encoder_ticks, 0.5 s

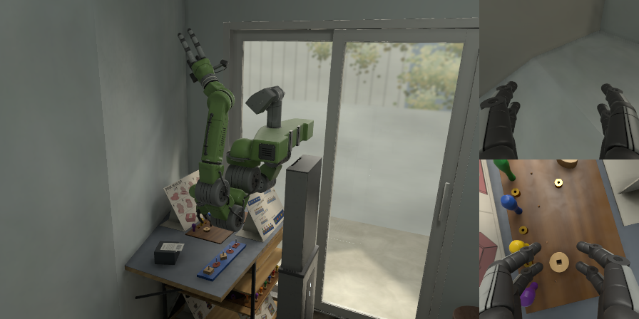R joints 9 24 25 34 9 -103 -141, 567 -376 70, -9 -38 -92, -97 24 0, 55, tips 18 -35 147, 18 35 147, -18 35 147, -18 -36 147. L joints 85 44 87 66 -99 51 -135, 263 287 1100, 66 -31 68, 26 -76 -60, 126, tips 18 74 147, 18 -74 147, -18 -74 147, -18 74 147. Torso joints 826. Base. Camera -486 1486 1099, 40 -87 -28, -91 -42 2
2156,2316,2335,2439,2154,877,442,55,18,-35,147,18,35,147,-18,35,147,-18,-36,147,3020,2551,3032,2801,920,2623,514,126,18,74,147,18,-74,147,-18,-74,147,-18,74,147,826,0,0,2048

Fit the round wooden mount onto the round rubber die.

2152,2379,2246,2385,2100,979,435,54,18,-35,147,18,36,147,-18,36,147,-18,-36,147,3023,2552,3032,2801,922,2622,514,126,18,74,147,18,-74,147,-18,-74,147,-18,74,147,826,0,0,2048
